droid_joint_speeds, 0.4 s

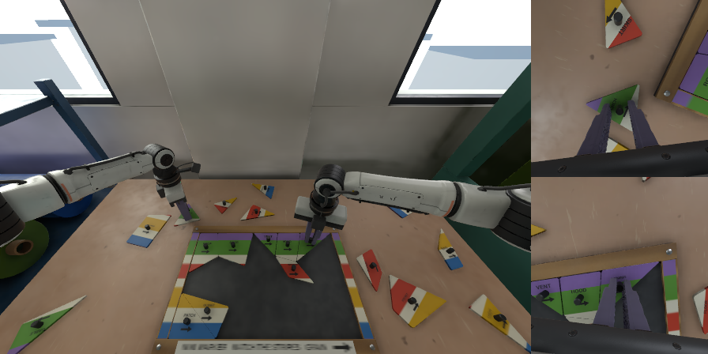R joints 75 36 -93 99 -104 80 -98, 448 -147 30, 0 0 -100, -30 -95 0, 11. L joints 75 40 -91 69 83 -77 -30, 556 296 21, 0 0 -100, -87 -50 0, 31. Torso joints 389. Base. Head 0 42. Camera 154 0 565, 74 0 -67, 0 -100 0

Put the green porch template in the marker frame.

[0.00, 0.00, 0.00, 0.00, 0.00, 0.00, 0.00, 0.73, 0.00, 0.00, 0.00, 0.00, 0.00, 0.00, 0.00, 1.00, 0.000, 0.000, 0.000, 0.000, 0.00, 0.00]
